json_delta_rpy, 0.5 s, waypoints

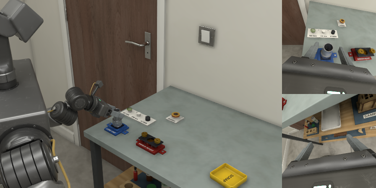R 468 -124 768, 47 57 -67, 54 -79 -29, 110. L 455 379 907, 81 18 -56, 21 -98 0, 65. Base. Camera 74 -933 1699, 31 83 -46, 93 -36 -2

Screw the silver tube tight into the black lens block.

{"right": {"position": {"x": 0.3, "y": -0.4, "z": -0.2}}, "left": {"position": {"x": -3.7, "y": 2.6, "z": -0.8}, "rotation": {"roll": 1.3, "pitch": -5.1, "yaw": -6.2}}, "base": {"forward": 0.1, "left": 0.0, "turn_left": 0.0}}
